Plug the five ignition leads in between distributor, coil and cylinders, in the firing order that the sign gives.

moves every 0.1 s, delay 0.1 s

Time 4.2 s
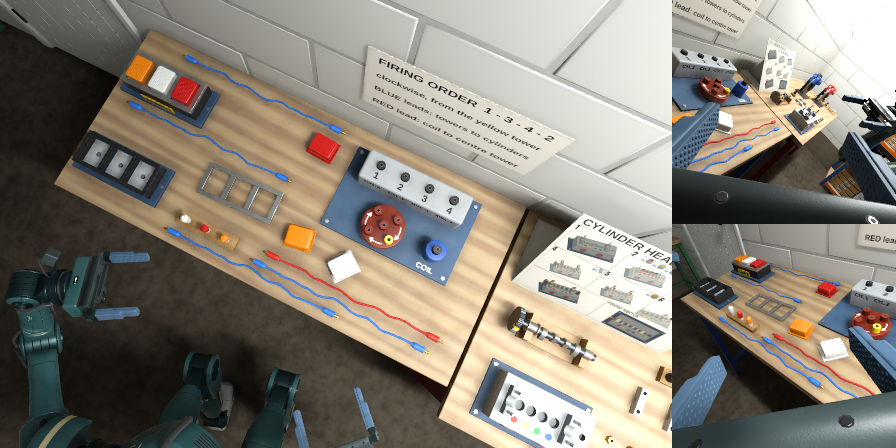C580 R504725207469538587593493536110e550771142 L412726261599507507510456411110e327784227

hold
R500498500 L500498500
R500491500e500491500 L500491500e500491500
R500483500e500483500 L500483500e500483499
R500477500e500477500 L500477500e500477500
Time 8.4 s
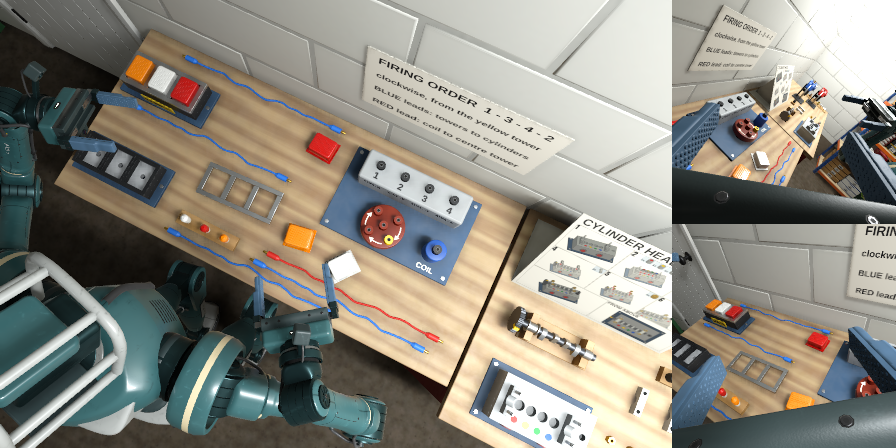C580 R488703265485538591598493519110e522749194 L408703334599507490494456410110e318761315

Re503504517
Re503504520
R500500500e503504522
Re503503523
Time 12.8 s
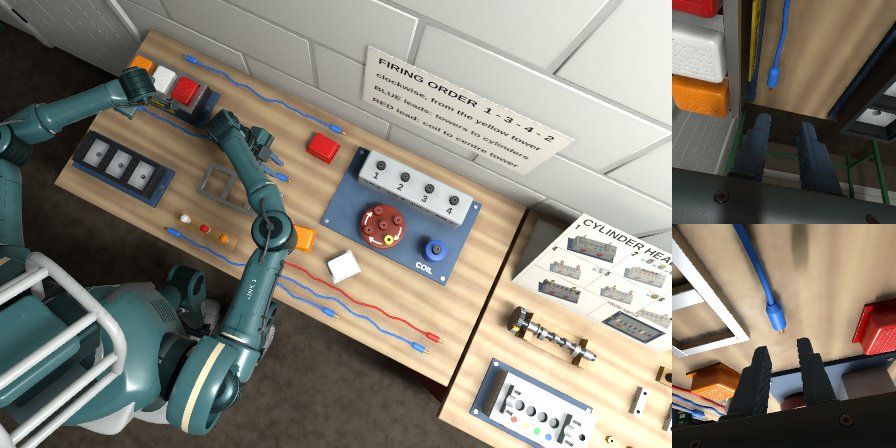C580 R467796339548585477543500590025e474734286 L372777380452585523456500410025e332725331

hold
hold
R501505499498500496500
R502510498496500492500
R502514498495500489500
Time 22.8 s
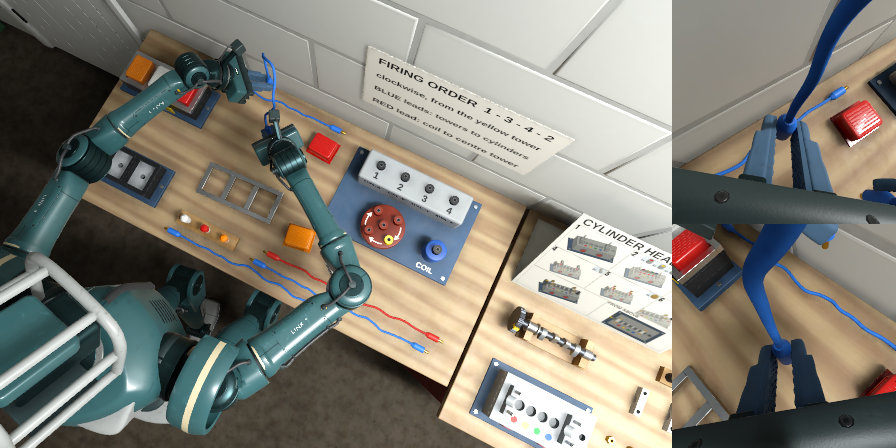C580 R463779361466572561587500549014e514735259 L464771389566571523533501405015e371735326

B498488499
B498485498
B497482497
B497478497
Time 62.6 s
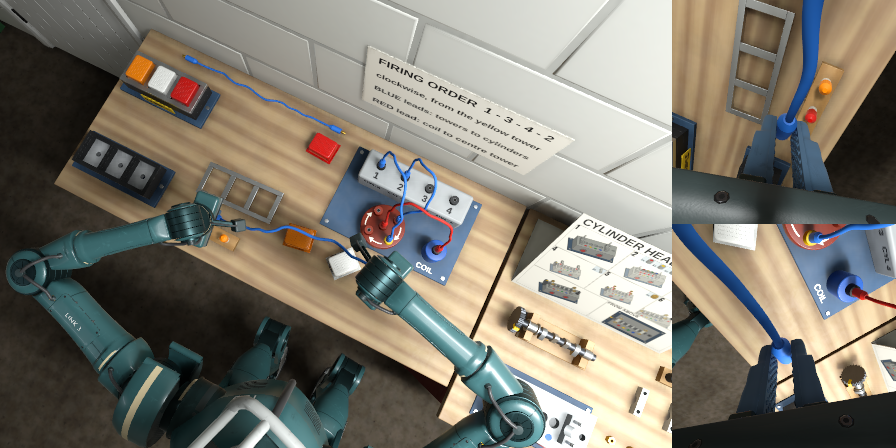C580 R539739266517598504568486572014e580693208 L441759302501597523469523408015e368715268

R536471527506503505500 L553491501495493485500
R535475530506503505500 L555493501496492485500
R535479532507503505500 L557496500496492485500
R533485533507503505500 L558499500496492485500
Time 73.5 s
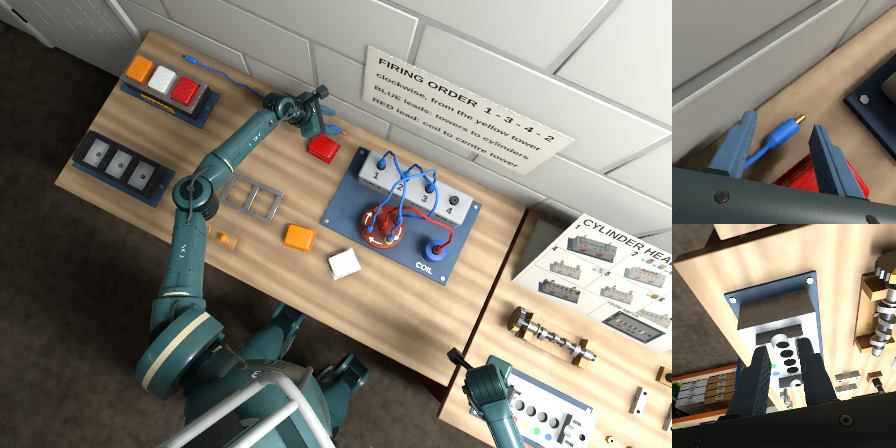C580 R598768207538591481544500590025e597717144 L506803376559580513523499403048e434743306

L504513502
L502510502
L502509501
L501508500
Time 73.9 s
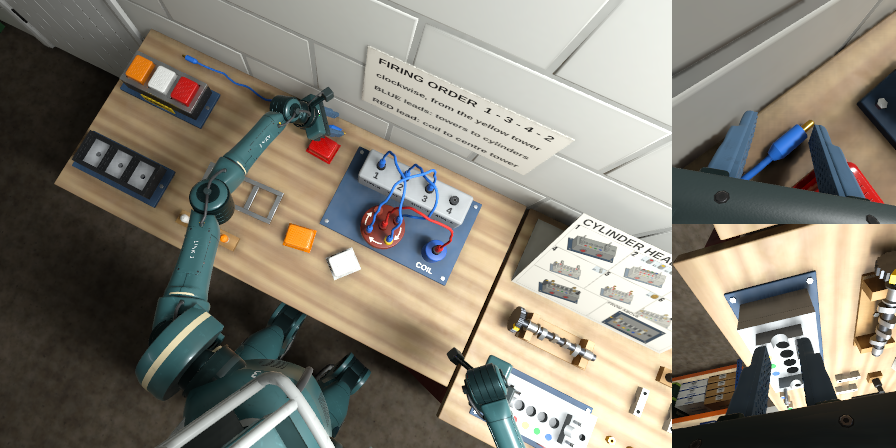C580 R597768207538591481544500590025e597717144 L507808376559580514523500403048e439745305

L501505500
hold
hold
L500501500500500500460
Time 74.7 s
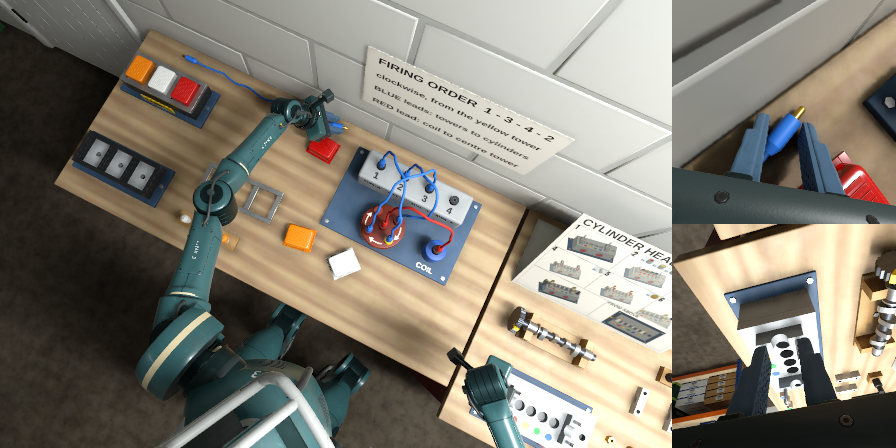C580 R597768207538591481544500590025e597717144 L508809376559580514523500403018e440746305

hold
hold
hold
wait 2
L499487497
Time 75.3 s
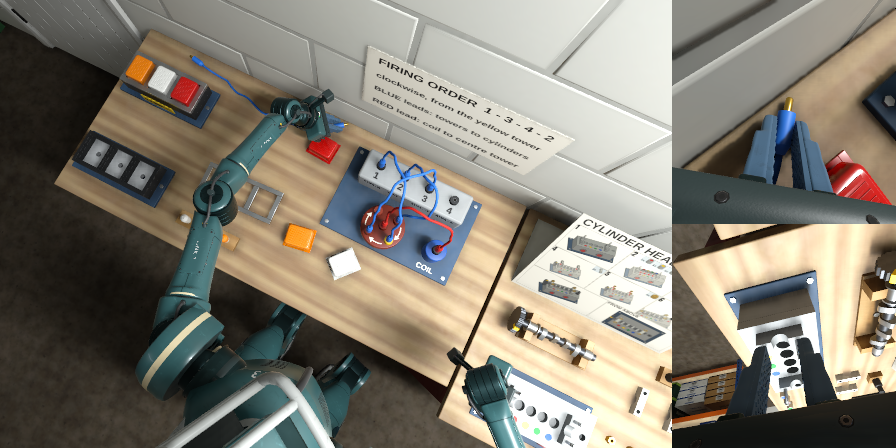C580 R597768207538591481544500590025e597717144 L507809376559580514523500403015e440746305

L498473494
L497458494500500498500
L498451493500501495500
L499447496501501492500
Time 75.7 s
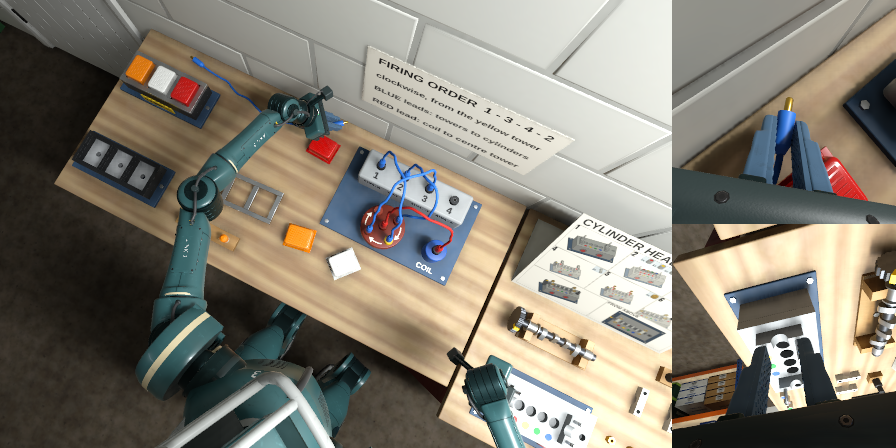C580 R597768207538591481544500590025e597717144 L507796374560578514523500403015e427738307

L500446498502501490500
L501445499502502489500
L501446499502502489500
L501446500502502488500
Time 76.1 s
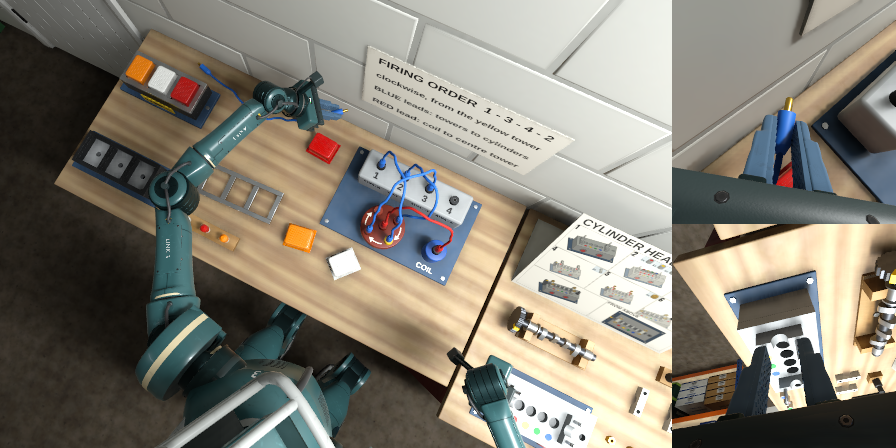C580 R597768207538591481544500590025e597717144 L507773373571568515521500402015e418733307

L500446500502502488500
L500445500502501489500
L501446499502501489500
L501445499502502488500e494488499
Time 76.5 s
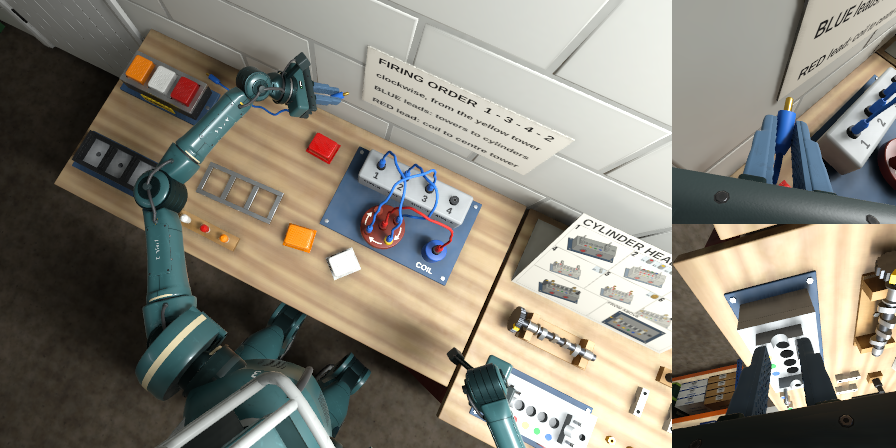C580 R597768207538591481544500590025e597717144 L507750373582555516519499402015e414729307

L500447499502502489500
L499449500502501490500
L500455499502501490500
L500465500502501492500
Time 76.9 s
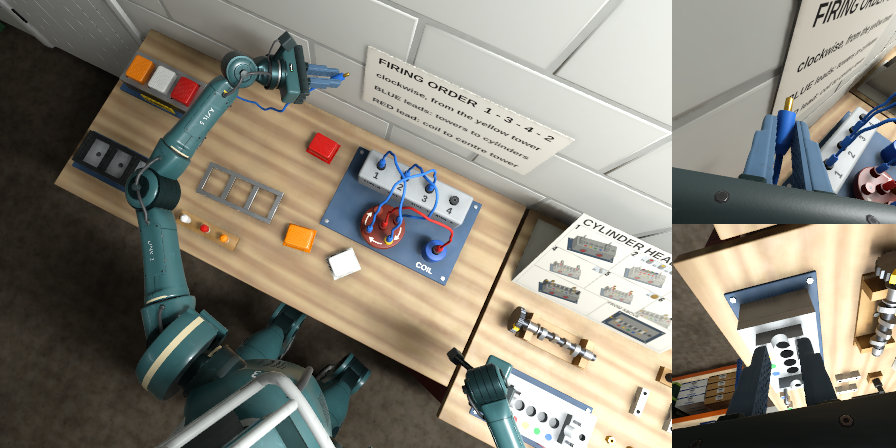C580 R597768207538591481544500590025e597717144 L507727373590541515517500401015e413724307

L500476500501501495500
L501487500
L500495500500500499500
hold
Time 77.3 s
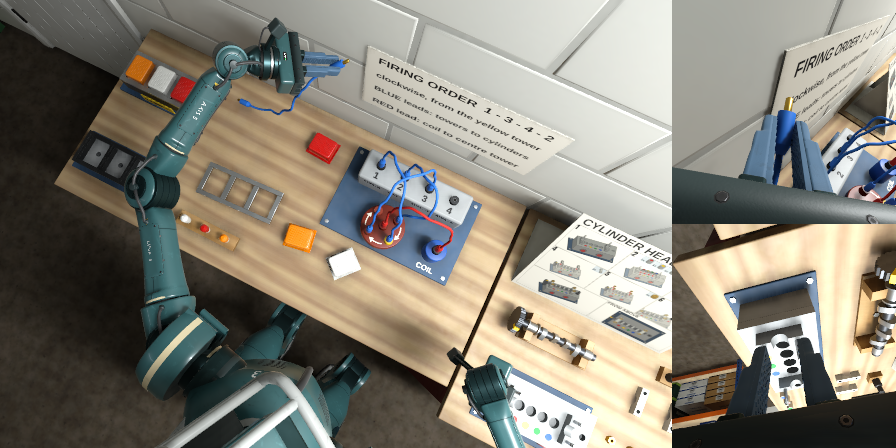C580 R597768207538591481544500590025e597717144 L507718373593535514515500401015e414723307

hold
L500501500
hold
L500501500
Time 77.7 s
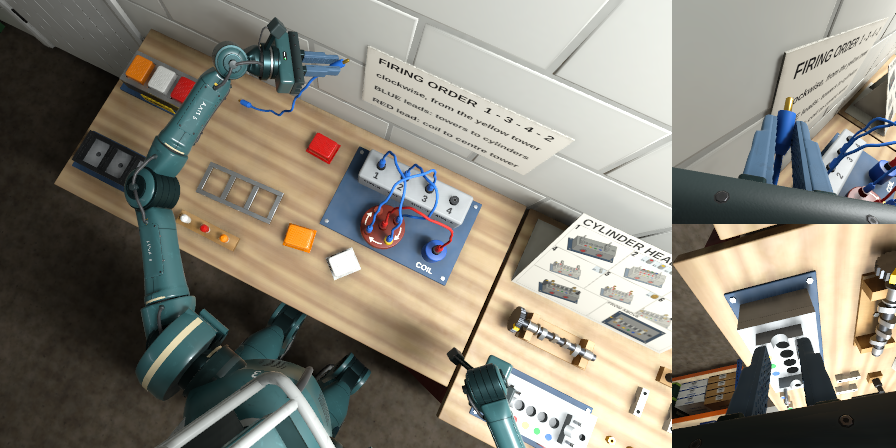C580 R597768207538591481544500590025e597717144 L507718373593534515516500401015e414723307

L500501499
hold
hold
hold
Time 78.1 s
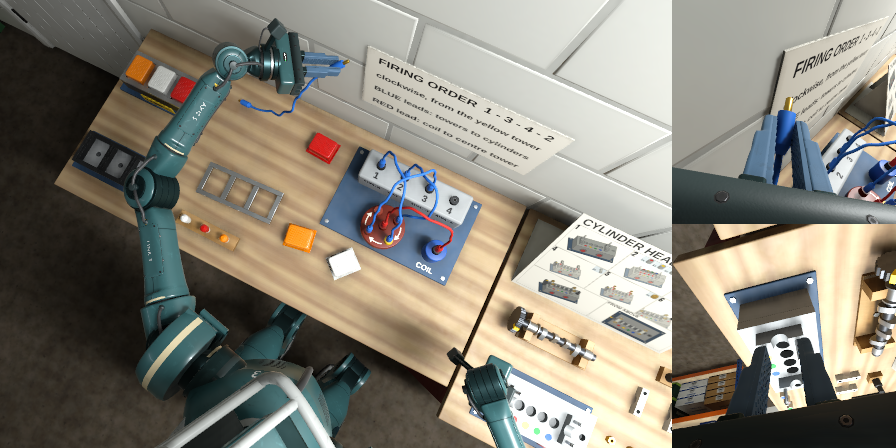C580 R597768207538591481544500590025e597717144 L507719373593534515516500401015e413723307

L494497503500499499500
L487493506501497498500
L481489509501496497500
L478487509501496496500
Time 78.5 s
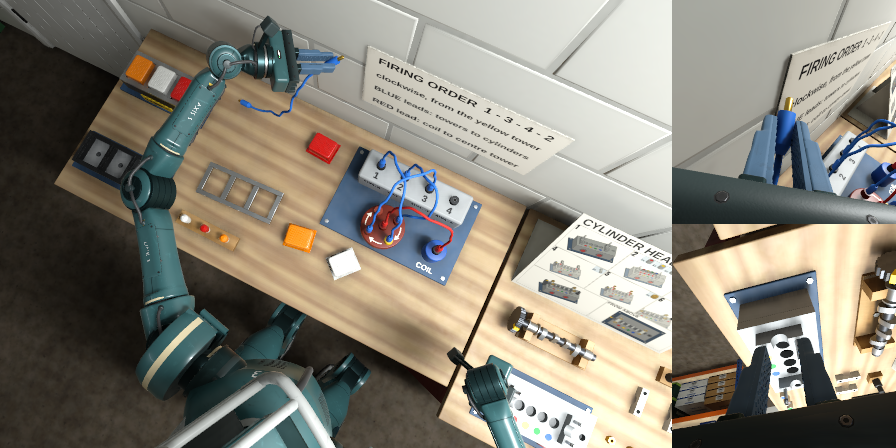C580 R597768207538591481544500590025e597717144 L502716375593532518519500402015e410723306

L477487510501495496500
L476486511501495496500
L471481513502494495500
L466476514502492494500
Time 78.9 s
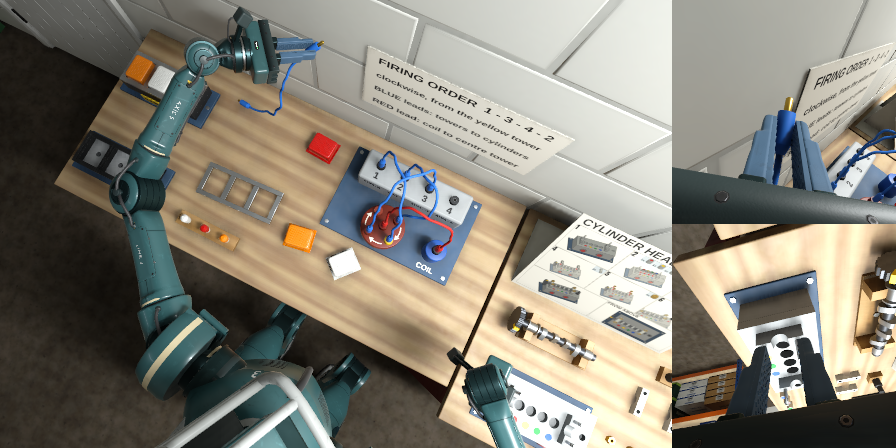C580 R598768207538591481544500590025e597717144 L491709380593525526527501404015e405723304

L463470514502491494500
L462466515502490494500
L463463514502490494500
L467461510502490495500
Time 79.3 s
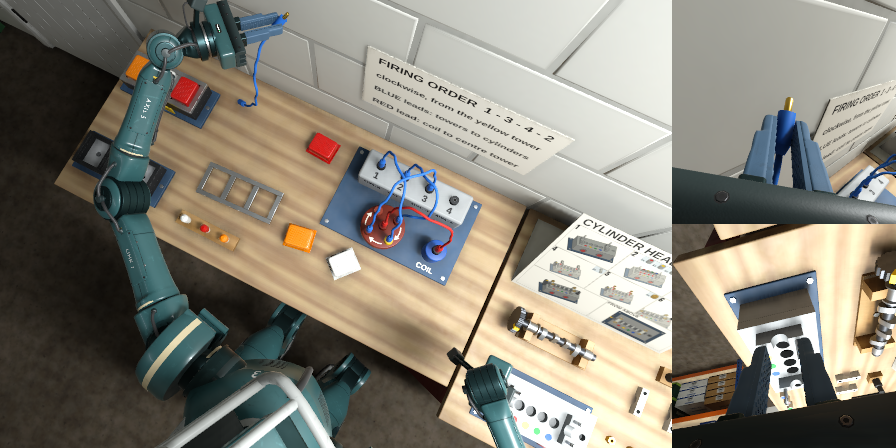C580 R597768207538591481544500590025e597717144 L475695386590516540540501408015e399720301

L471460504502491496500
L475460498502493497500
L480463489502495498500e489488494
L486466481501497499500e487489492
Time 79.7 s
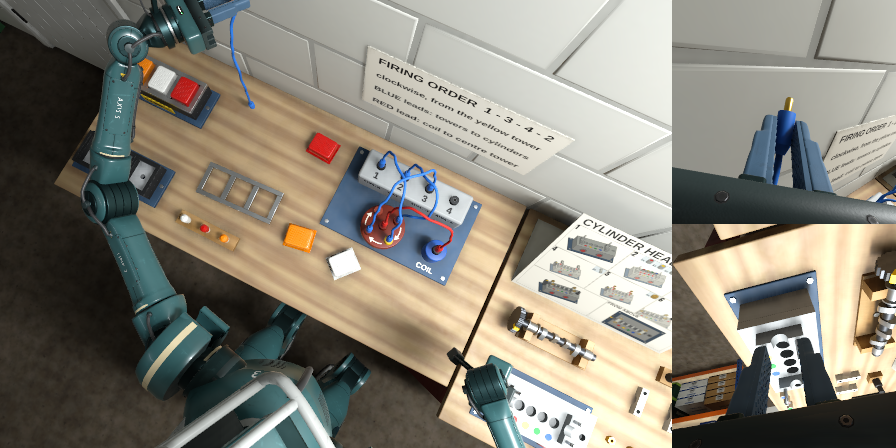C580 R597768207538591481544500590025e597717144 L464678385586510550550501413015e394715299

L493471475501499501500
L498474472500501502500
L501476467500502503500
L503478461500504504500
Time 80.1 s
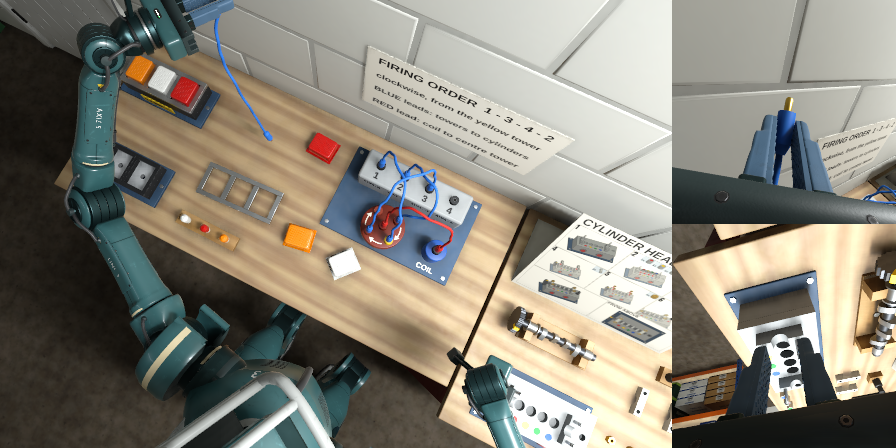C580 R597768207538591481544500590025e597717144 L462666373586512550550503413015e391712296

L507484454500506505500
L511491448499509506500
L513497445498511507500
L514501444498512508500
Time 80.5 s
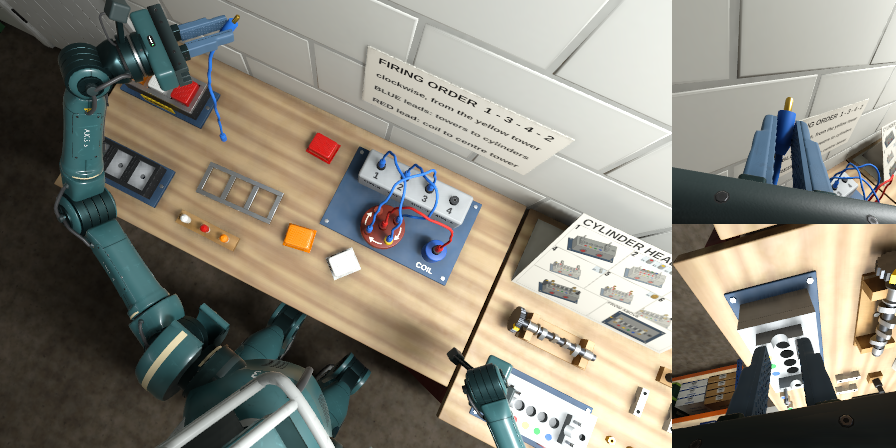C580 R597768207538591481544500590025e597717144 L467662352590520540540505408015e388711294

L515503443499512508500
L515504443499512508500
L515503443498512508500
L515503444498512508500e502490499
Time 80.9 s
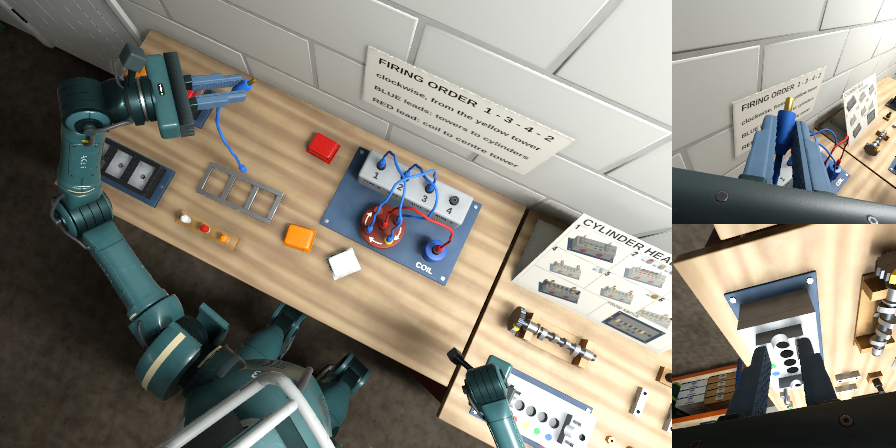C580 R597768207538591481544500590025e597717144 L473663327592531524523507403015e387710294

L514503444498512508500e504489500
L513503444498512507500
L513503444498512507500
L513504444498512508500
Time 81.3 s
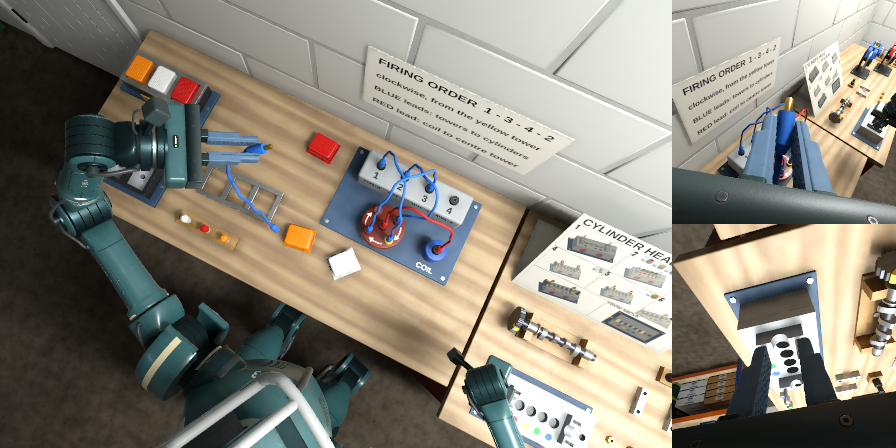C580 R597768207538591481544500590025e597717144 L479664303591542507505506400015e390705294

L513507445499512508500
L512512448499511507500
L510519456498509506500
L508524464498508505500
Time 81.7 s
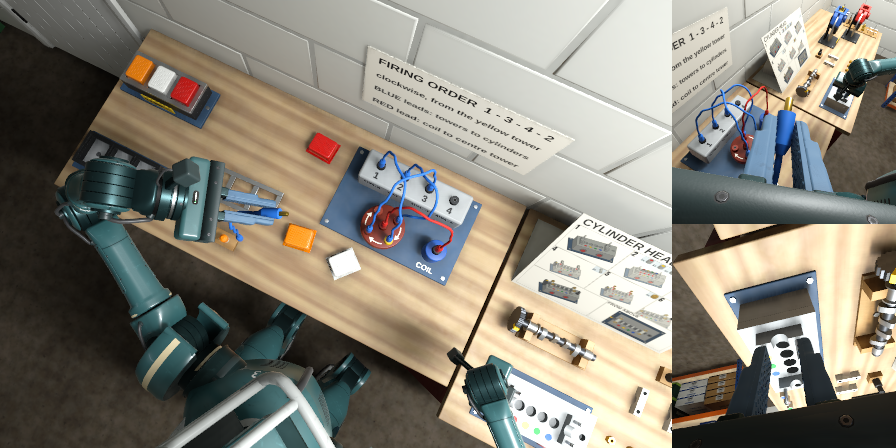C580 R597768207538591481544500590025e597717144 L485669281586551492489503401015e394702296

L507524469499507504500
L506521472499506504500
L505519473499506504500e500499500
L505519476499505503500e499499499
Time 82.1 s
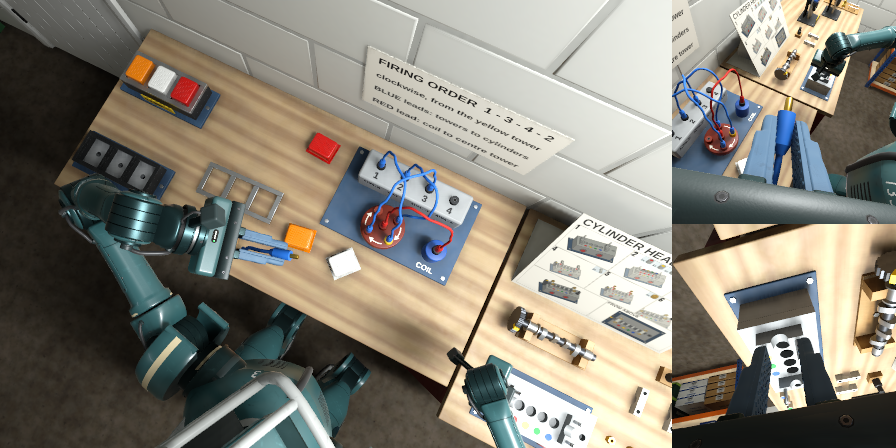C580 R597768207538591481544500590025e597717144 L488679268581556483479501402015e394703296

L504523484500504502500
L502528492500502501500
L500529498
L499525500
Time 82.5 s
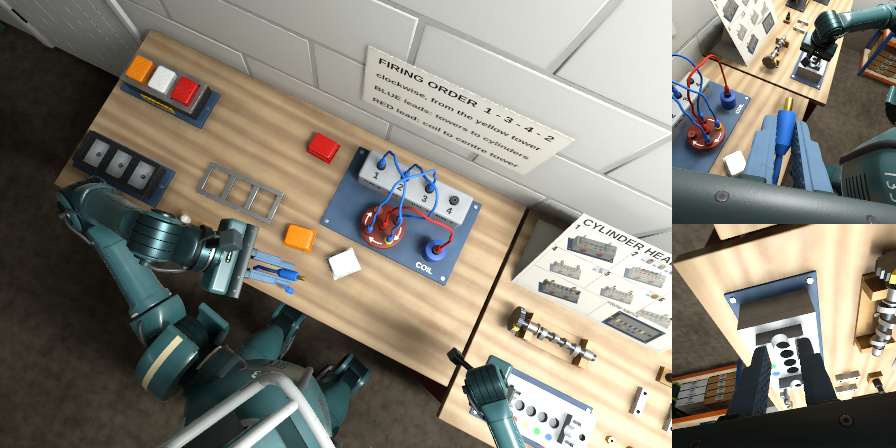C580 R597768207538591481544500590025e597717144 L489690263580557480476500403015e390707295

L500519500
L500513500
L500509500
L500507500
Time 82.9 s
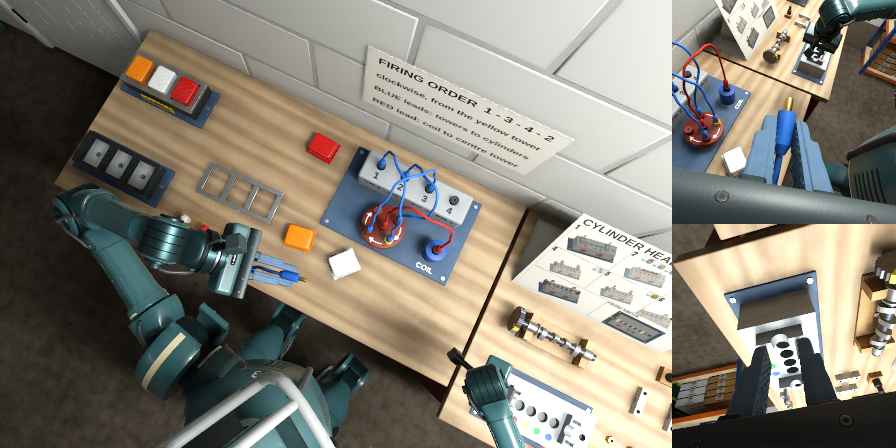C580 R597768207538591481544500590025e597717144 L489696263580557480476500403015e387710294

L500506500
L500505500
L500505500
L500505500
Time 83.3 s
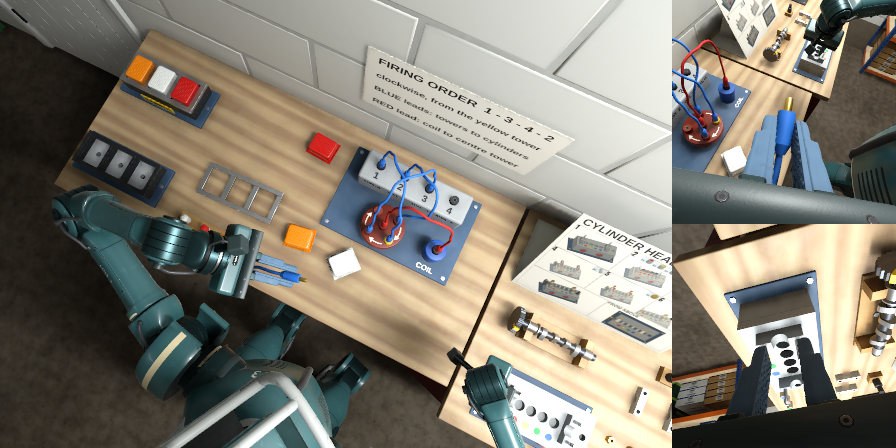C580 R597768207538591481544500590025e597717144 L489699263580557480476500403015e386711293

L500504500
hold
hold
hold
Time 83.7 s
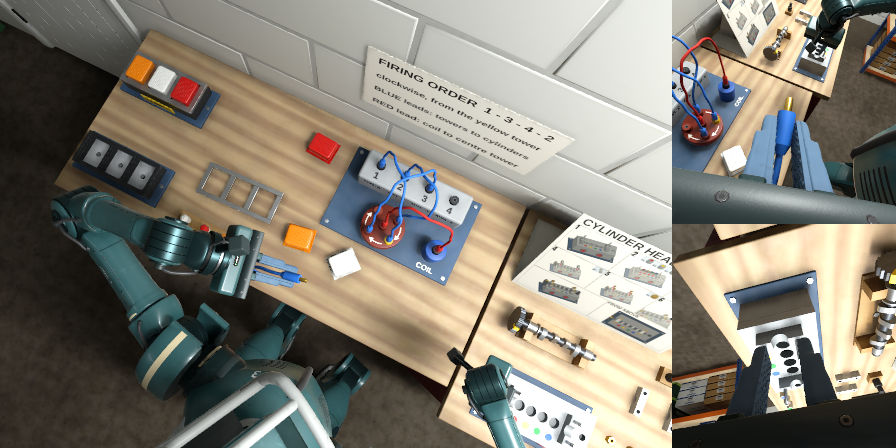C580 R597768207538591481544500590025e597717144 L489700263580557480476500403015e386712293

hold
L500499500
L500498500
hold
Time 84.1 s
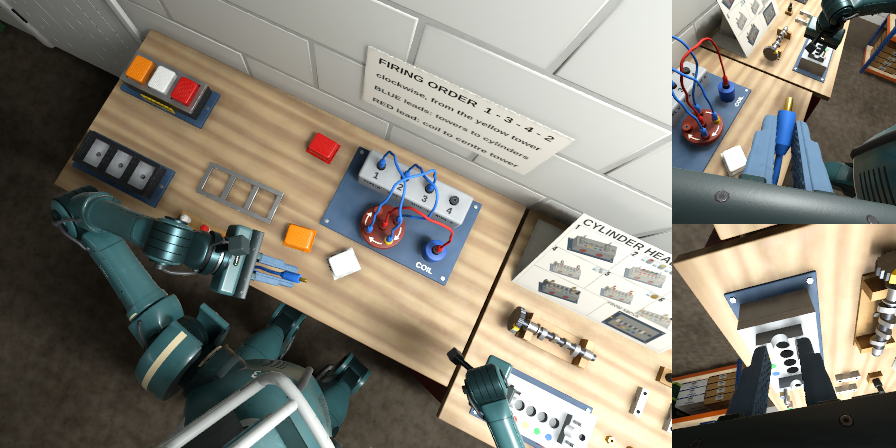C580 R597768207538591481544500590025e597717144 L489700263580557480476500403015e386711293

hold
hold
L511506494500501501500
L523512488500503502500
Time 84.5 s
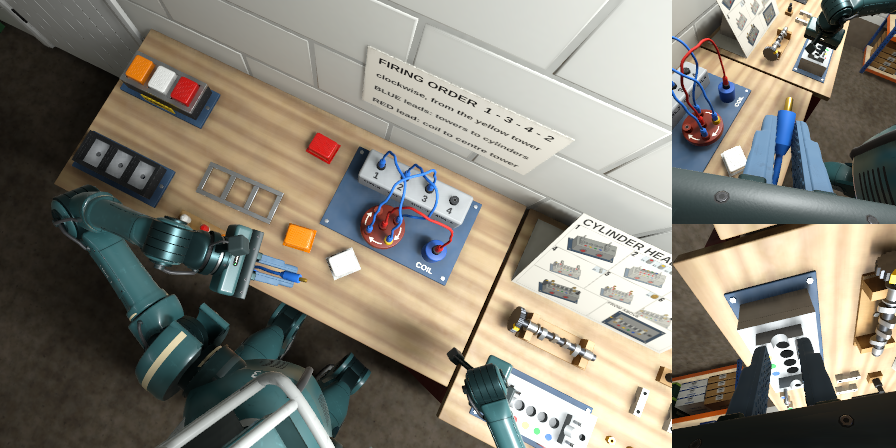C580 R597768207538591481544500590025e597717144 L490700262579557480475500403015e388711294

L534517483501504503500
L539519479501504503500e542481516
L541520477501504503500
L541520477502505503500
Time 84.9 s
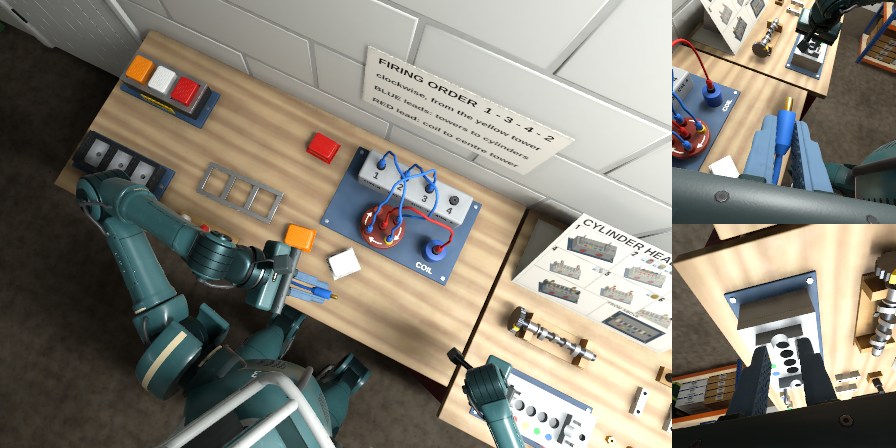C580 R597768207538591481544500590025e597717144 L507708254575562476469500405015e405704301

L542521478501505504500
L541522478501504504500
L541523478501504503500
L540526479501503502500
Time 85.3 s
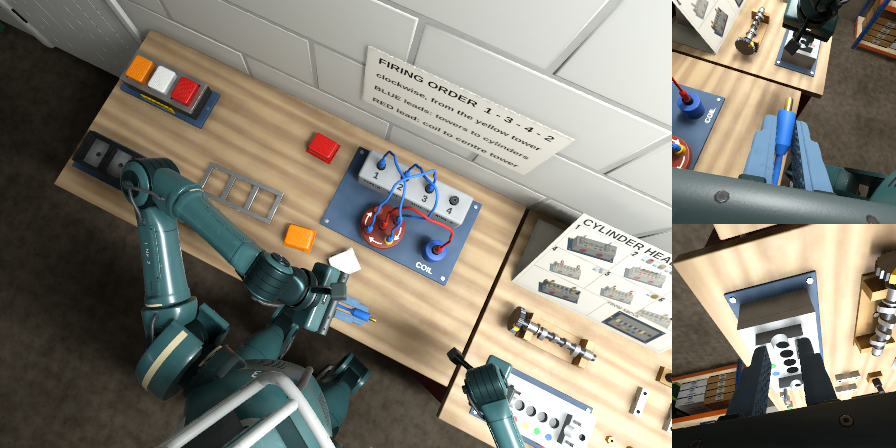C580 R597768207538591481544500590025e597717144 L525718244569566472462500407015e428699305

L538530480501503503500e548496496
L535532481501503503500
L533535483501502502500
L531538484501501502500
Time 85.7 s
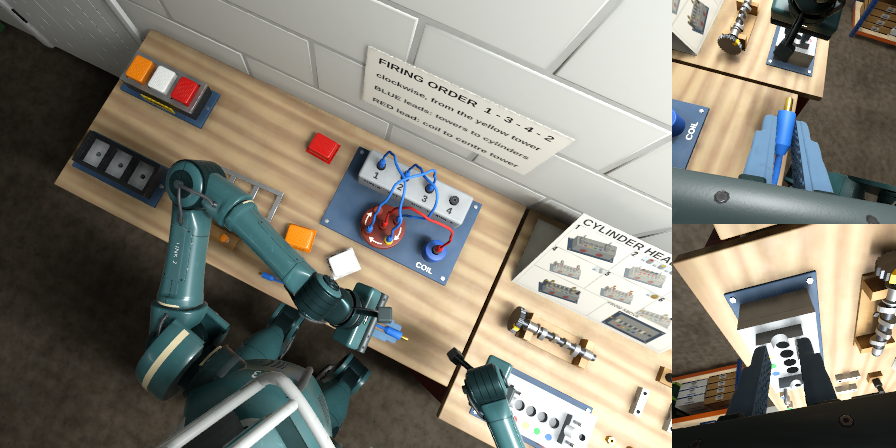C580 R597768207538591481544500590025e597717144 L540732236565570470458500409015e448700303

L530540485501501502500
L529541485501500502500
L528542485501500503500
L528541486501501503500e535516486
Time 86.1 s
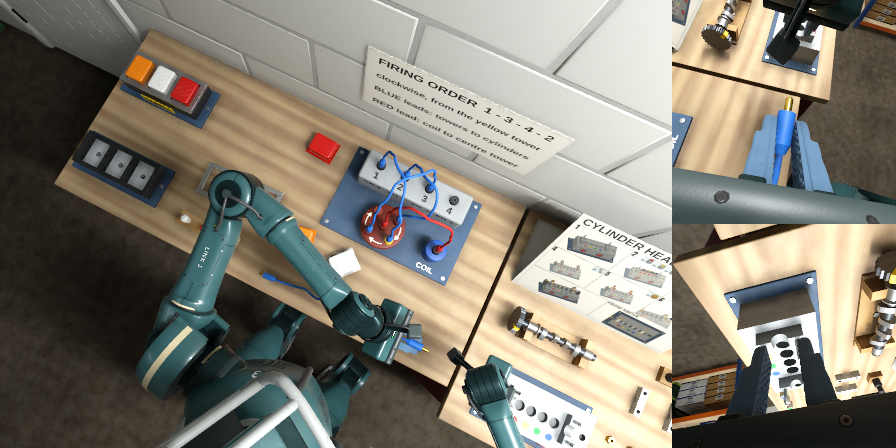C580 R597768207538591481544500590025e597717144 L553750229562573470457500410015e465706299

L527542486501501502500e532517485
L525543487502500502500
L523545488502500502500
L522546490501500502500
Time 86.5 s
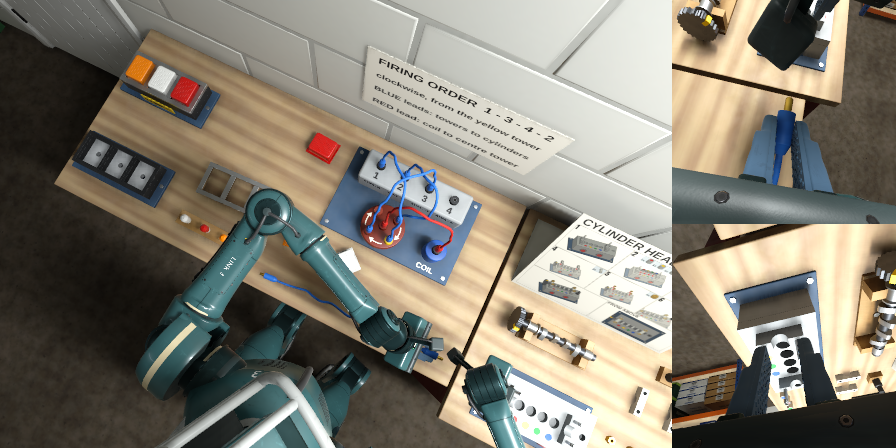C580 R597768207538591481544500590025e597717144 L564768223559575471456500410015e479715292

L520548491501500503500
L517549492501500503500e521525483
L515550492501500502500
L511557494503500506500
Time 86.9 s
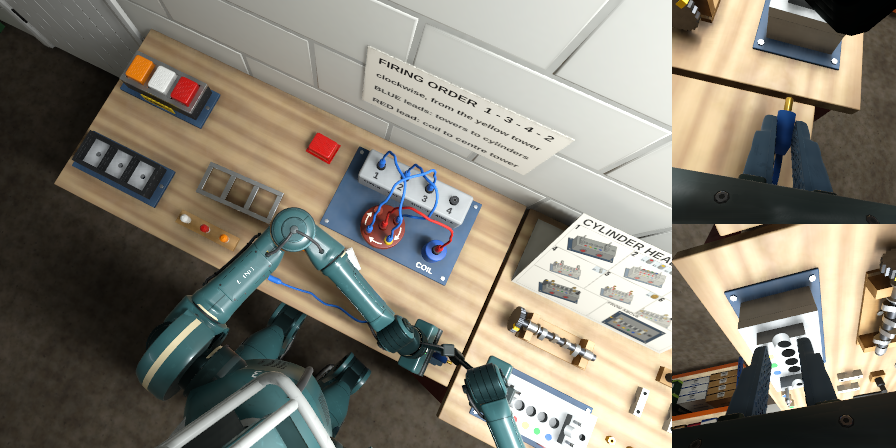C580 R599771205540589478546502589025e597718144 L572786219561573470456500410015e485727287

L508560494504500510500
L505561494506500514500
R499501500500500501500 L502490500502501498500e501494500
Le489482515
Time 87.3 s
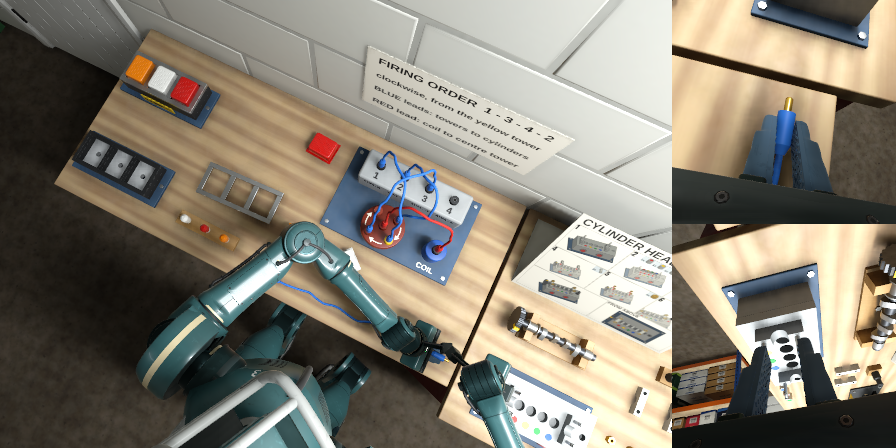C580 R600770204543587475546503589025e597718146 L574797218561574470456500410015e488734284

hold
hold
hold
L500491500
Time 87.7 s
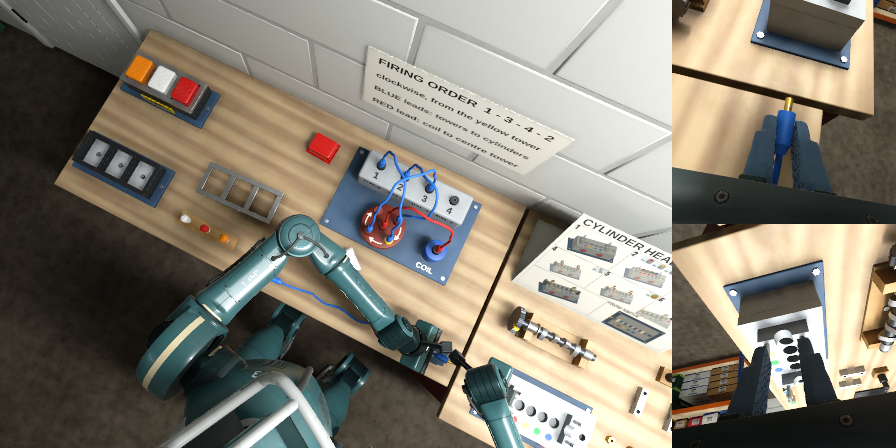C580 R600771204540589478545502589025e597718143 L574793219562572468457498410015e486732286

R503504496 L500493500
R508500494 L501503500502501498500
R513494492 L502514500503501500500
R515488492 L503524500505500505500
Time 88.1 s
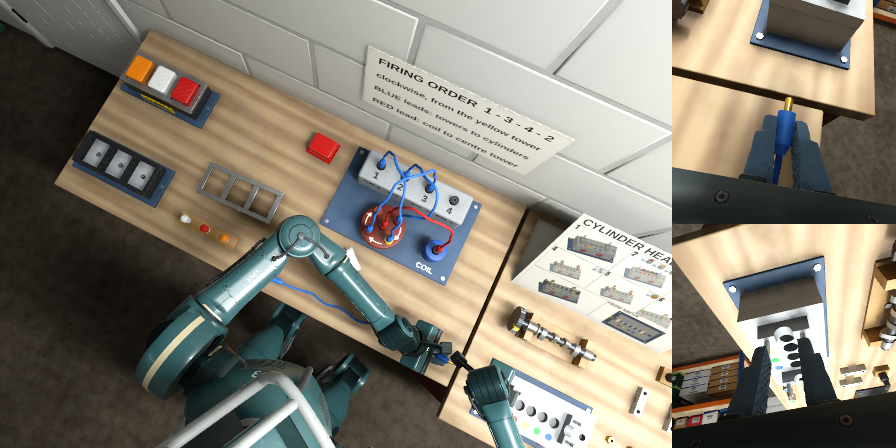C580 R602770202541588475546503589025e597718142 L574795218562572469456500410015e487734285

R515485493 L505527499506500508500
R512488494 L503524498505500506500e512502485
R509491495 L501518499e506504492
R505495498 L500510501
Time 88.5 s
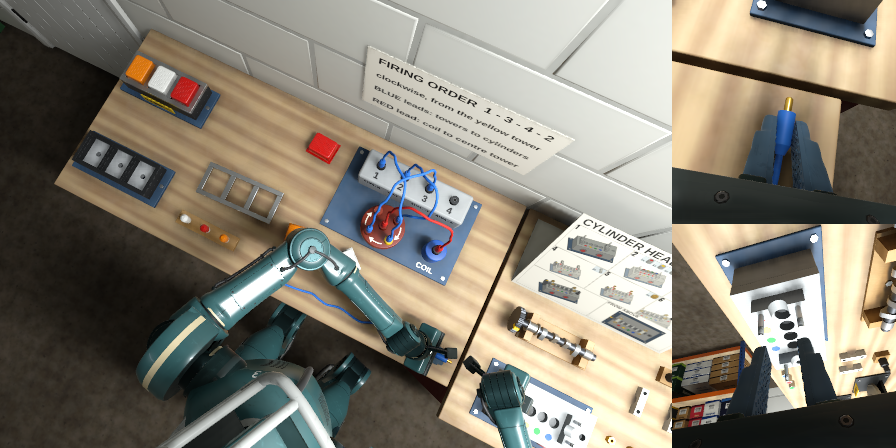C580 R607765200542587474547504588025e596717139 L576805218556579474456502410015e492735279

hold
R500500500
hold
L500501500500500501500
L499505500499500502500
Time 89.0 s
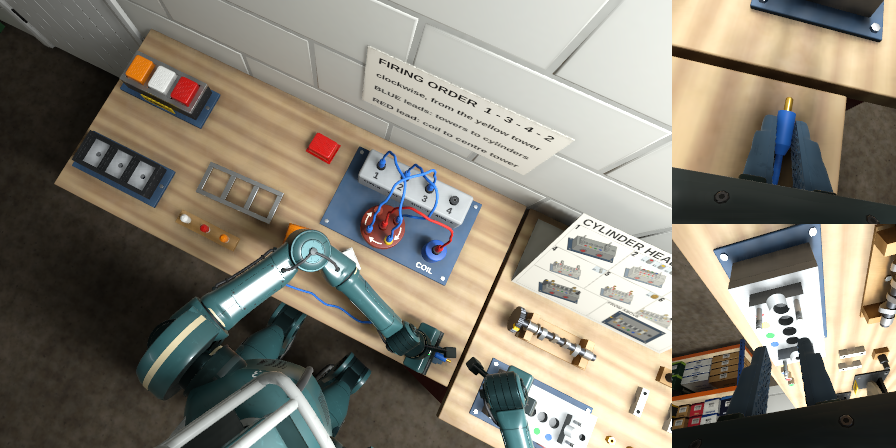C580 R608764199543587474547504588025e596718139 L576806218556579474456502410015e492736279

L498508500499500503510
L499506500
hold
L500501500
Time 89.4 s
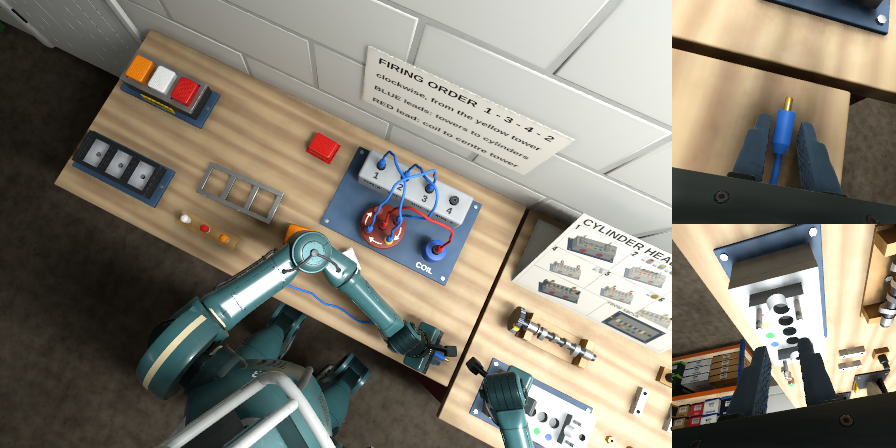C580 R608764199543587474547504588025e596718139 L575809218554580473456500410025e492737278

L498499501
L492489504
L484478508500500501500
R496501505501499499500 L472474514502499504500
